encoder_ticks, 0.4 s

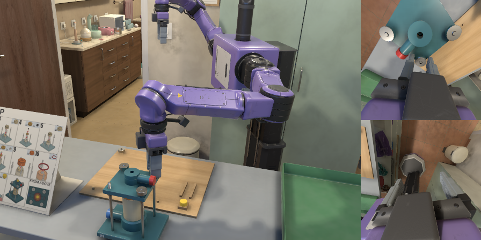R joints 158 56 59 116 88 127 -172, 360 -225 399, 0 0 -100, 0 -100 0, 94. L joints 90 81 96 84 -51 -117 50, 477 541 182, 0 0 -100, 13 -99 0, 33. Torso joints 790. Base. Camera 552 1303 676, -17 -90 -41, -98 18 3
3849,2688,2723,3363,3048,3498,96,94,3071,2974,3138,3007,1464,713,2614,33,790,0,0,2048

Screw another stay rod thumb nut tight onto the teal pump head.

3848,2688,2723,3363,3048,3498,97,94,3123,2976,3079,3009,1469,723,3278,33,790,0,0,2048
